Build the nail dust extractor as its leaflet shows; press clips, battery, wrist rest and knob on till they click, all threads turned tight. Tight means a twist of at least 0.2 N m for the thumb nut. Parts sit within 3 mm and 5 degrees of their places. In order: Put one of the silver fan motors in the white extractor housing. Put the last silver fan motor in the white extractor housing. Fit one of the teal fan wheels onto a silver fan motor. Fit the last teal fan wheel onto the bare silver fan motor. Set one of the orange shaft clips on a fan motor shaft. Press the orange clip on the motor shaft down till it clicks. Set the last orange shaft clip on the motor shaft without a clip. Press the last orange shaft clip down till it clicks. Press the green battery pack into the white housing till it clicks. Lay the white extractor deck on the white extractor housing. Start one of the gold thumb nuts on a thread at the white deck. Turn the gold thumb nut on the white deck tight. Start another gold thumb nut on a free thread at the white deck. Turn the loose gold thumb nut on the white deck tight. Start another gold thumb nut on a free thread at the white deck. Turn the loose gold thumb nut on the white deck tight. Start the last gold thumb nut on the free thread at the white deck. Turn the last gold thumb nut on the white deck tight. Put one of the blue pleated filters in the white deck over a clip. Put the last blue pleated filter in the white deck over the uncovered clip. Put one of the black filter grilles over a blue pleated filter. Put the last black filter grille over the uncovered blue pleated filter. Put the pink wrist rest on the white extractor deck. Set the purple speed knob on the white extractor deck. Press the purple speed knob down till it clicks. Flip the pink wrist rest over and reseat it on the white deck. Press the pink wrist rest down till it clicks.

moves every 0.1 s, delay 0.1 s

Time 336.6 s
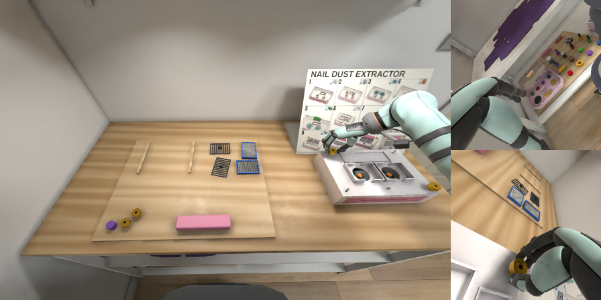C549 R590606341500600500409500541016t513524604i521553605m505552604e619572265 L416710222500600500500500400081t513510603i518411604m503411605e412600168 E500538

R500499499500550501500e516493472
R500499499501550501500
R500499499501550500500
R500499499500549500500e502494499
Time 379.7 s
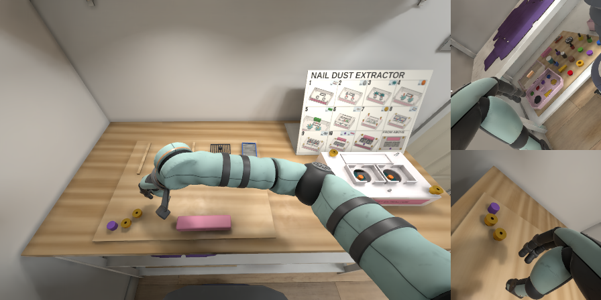C549 R450611301500600500405500532035t513516604i520563605m505563605e545580294 L416710222500600500500500400081t513510603i518411604m503411605e413601169 E500538

R471501487500489500500
R479500491500492500500e480493496
R489499495500495501500e490494499
hold
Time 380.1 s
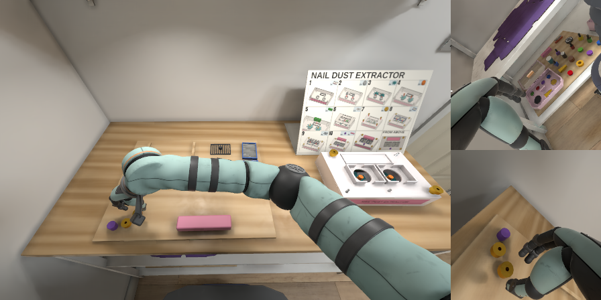C549 R436612295501600500401501515035t513516604i520563605m505563605e532577291 L417710222500600500500500400081t513510603i518411604m503411605e413600169 E500538

hold
hold
hold
hold
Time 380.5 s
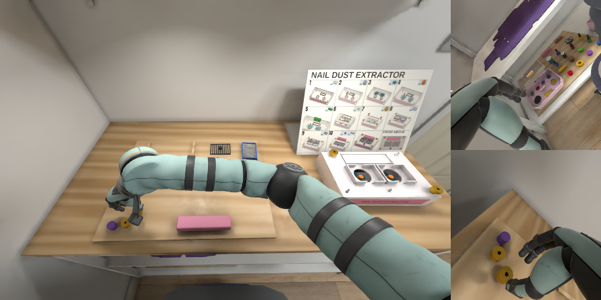C549 R435612295500600500401500513035t513516604i520563605m505563605e531577291 L417710222500600500500500400081t513510603i518411604m503411605e413600168 E500538

R502499500
hold
hold
R501498500
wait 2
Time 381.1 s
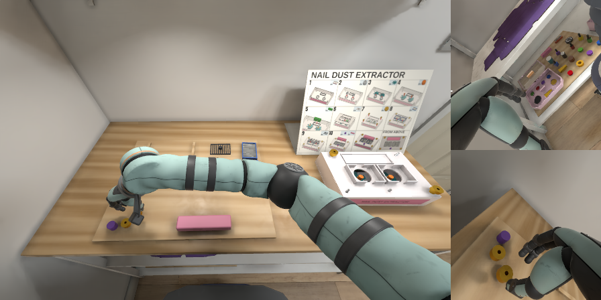C549 R436612295500600500401500514035t513516604i520563605m505563605e532577291 L417710222500600500500500400081t513510603i518411604m503411605e413600168 E500538

R501503498
R501507498e501499501
R501510499e501497502
R501511499e501499501
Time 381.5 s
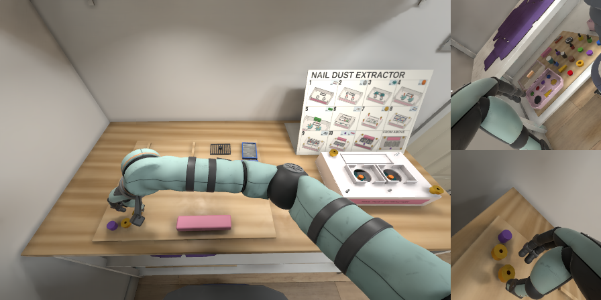C549 R436614295500600500401500514035t513516604i520563605m505563605e532577291 L417710222500600500500500400081t513510603i518411604m503411605e413600168 E500538

R501510499e501502499
R501508499
R501506499
R501504499
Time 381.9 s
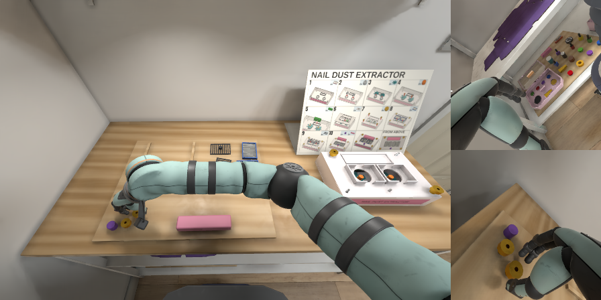C549 R436619295500600500401500514035t513516604i520563605m505563605e532577291 L417710222500600500500500400081t513510603i518411604m503411605e413600168 E500538

hold
hold
R501499499
hold
Rt500503500i500497500m500498500
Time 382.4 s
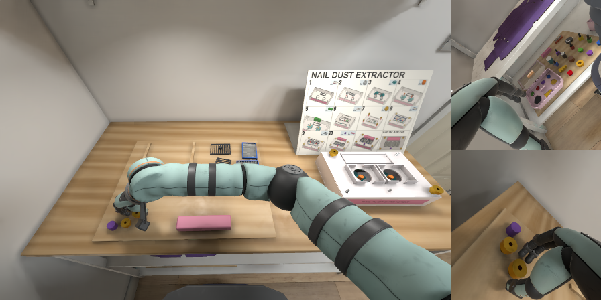C549 R436620295500600500401500514035t513516604i520563605m505563605e532578291 L417710222500600500500500400081t513510603i518411604m503411605e413600168 E500538

Rt500505500i500495500m500496500
Rt500505500i500495500m500496500
Rt500505500i500495500m500496500
Rt500504500i500495500m500496500
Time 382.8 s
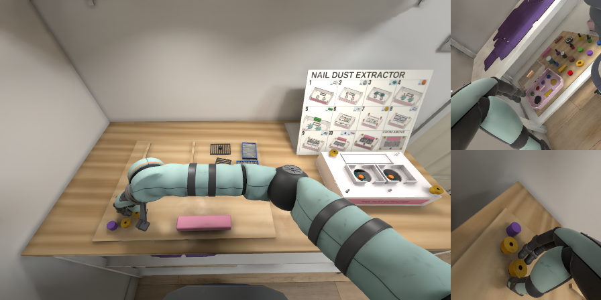C549 R436621295500600500401500514027t513520604i520559605m505560605e532578291 L417710222500600500500500400081t513510603i518411604m503411605e413600168 E500538

Rt500504500i500495500m500496500
Rt500504500i500495500m500496500
Rt500499500i500500499m500496500
Rm500496501
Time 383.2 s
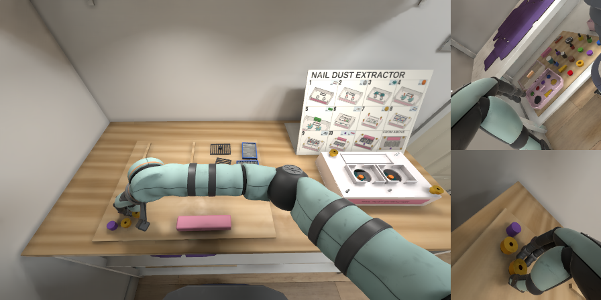C549 R436620295500600500401500514020t513523605i520555606m505555605e532578291 L417710222500600500500500400081t513510603i518411604m503411605e413600168 E500538

Ri500501500m500498500
Rt501509498i500495500m500498499
Rt501516496i499492499m500497498
R502497500t501511498i499494499m500498499
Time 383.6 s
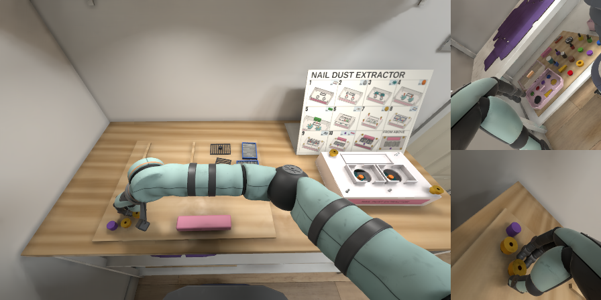C549 R436620295500600500401500514019t513522604i520555605m505553605e532578291 L417710222500600500500500400081t513510603i518411604m503411605e413600168 E500538

R507490501t501511497i499494498m500497498
R515483502500501500500t501512497i499492498m499495498
R528482505500503500500t501513496
R540484508500504500500t502514496m500494498
